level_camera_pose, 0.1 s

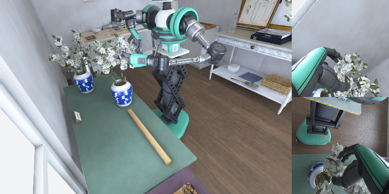R -133 383 1150, -47 88 -9, 88 45 -12, 48, tips 15 13 125, 24 78 126, 6 74 125, -10 41 60, -21 40 54. L -118 312 854, -46 2 89, 88 10 45, 68, tips 15 -5 125, 24 -88 125, 6 -88 125, -10 -41 66, -22 -39 59. Base. Camera 1591, -5 60 80, 100 9 0
R467596537453588491588545488048t500500500i500500500m500500500r500500500l500500500 L471578463454502589588510545068t500500500i500500500m500500500r500500500l500500500 B500500500

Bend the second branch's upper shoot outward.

R467600541452588497587547485033t500507500i500498500m500498500 L470578463
